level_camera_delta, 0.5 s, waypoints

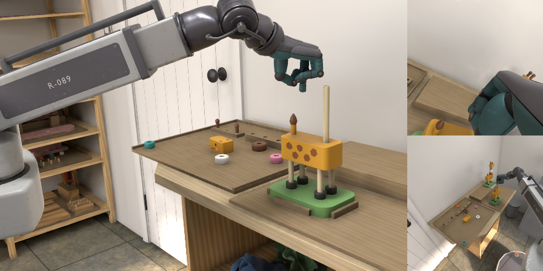R 192 191 973, 21 96 21, 89 -27 36, 0, tips 22 45 80, 18 49 119, 6 37 87, -9 32 78, -19 32 71. Base. Camera 447, -2 27 96, 100 6 0

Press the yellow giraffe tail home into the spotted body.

R481535525500500501500t500501500i499501500m500500500r500500500l501500500 B500500500
